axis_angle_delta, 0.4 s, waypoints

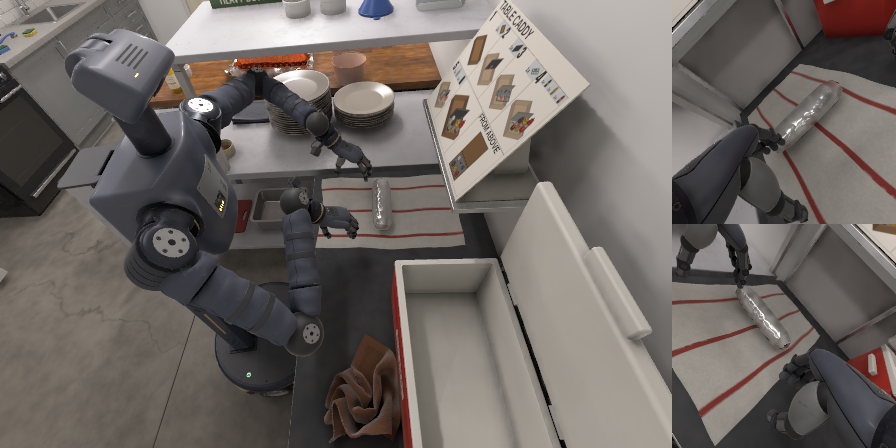R 408 -7 90, 0 0 -100, 98 21 0, 45, tips 15 17 124, 21 77 125, 4 77 125, -12 78 122, -27 80 109. L 485 235 86, 0 0 -100, -94 34 0, 88, tips 15 5 124, 21 -98 125, 4 -98 125, -12 -99 122, -27 -99 105. Base. Camera 407 -580 848, 0 62 -78, 99 -11 -9

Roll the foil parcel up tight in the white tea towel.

right position: -0.8 4.6 -2.6; rotation: -0.06 -0.70 0.71 0.7; gripper: 6.3; thumb: 0.0 -0.7 0.0; index: 0.0 0.7 0.0; middle: 0.0 0.7 0.0; ring: 0.0 0.6 0.0; little: 0.0 0.6 0.0
left position: -5.0 3.2 -2.2; rotation: 0.00 0.06 -1.00 2.7; gripper: 7.7; thumb: 0.0 -1.1 0.2; index: 0.0 0.6 0.1; middle: 0.0 0.3 0.0; ring: 0.0 0.4 -0.1; little: 0.0 0.3 0.1
base: 0.0 0.0 0.0
